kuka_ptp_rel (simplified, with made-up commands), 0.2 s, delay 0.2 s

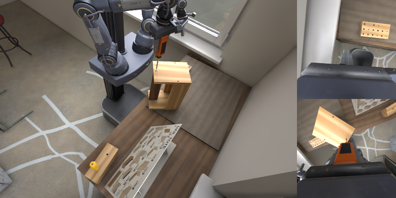R joints -38 8 -4 78 -18 104 46, 360 -139 473, 2 -1 -100, -28 -96 0, 42. L joints 33 -20 -10 135 -8 36 -36, 253 384 214, 34 2 -94, 8 -100 0, 0. Torso joints 590. Base. Camera 647 -676 970, -26 47 -84, 79 61 9

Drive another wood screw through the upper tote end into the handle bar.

R: PTP_REL {A1 0.06, A2 0.02, A3 -0.03, A4 0.10, A5 0.00, A6 -0.14, A7 -0.05}
R: GRIP(32.1)
